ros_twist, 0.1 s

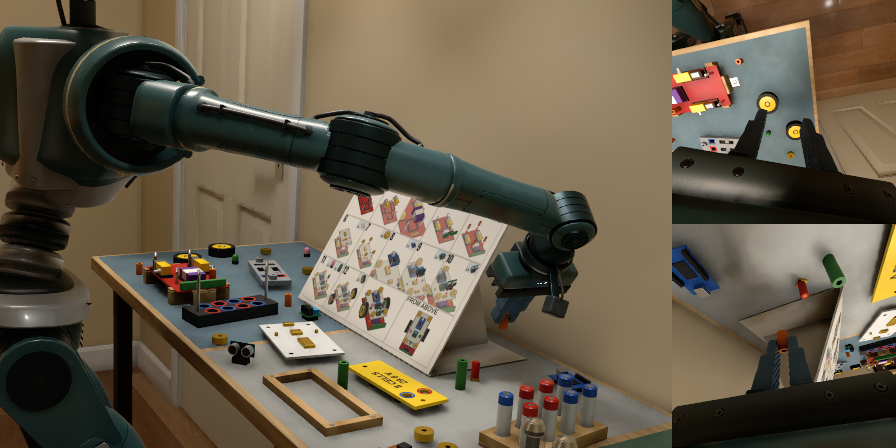R 542 -407 103, 10 60 -79, -99 15 -1, 11. L 280 418 223, 0 0 -100, 39 92 0, 41. Base. Camera -273 -1329 471, 48 85 -20, 87 -48 5

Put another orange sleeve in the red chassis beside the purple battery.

right_twist: {linear: {x: -0.116, y: 0.063, z: 0.250}, angular: {x: -0.01, y: -0.02, z: 0.40}}
right_gripper: {position: 0.000}
left_twist: {linear: {x: 0.000, y: 0.000, z: 0.000}, angular: {x: 0.00, y: 0.00, z: 0.00}}
left_gripper: {position: 0.041}
cmd_vel: {linear: {x: 0.000, y: 0.000}, angular: {z: 0.00}}
